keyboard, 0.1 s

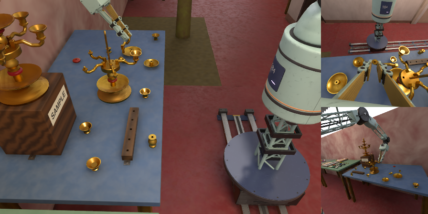R -174 548 1141, 59 79 -16, -27 1 -96, 21. Base. Camera 784, 0 67 74, 100 0 0

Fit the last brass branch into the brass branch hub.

> a9 f1 s9 x21
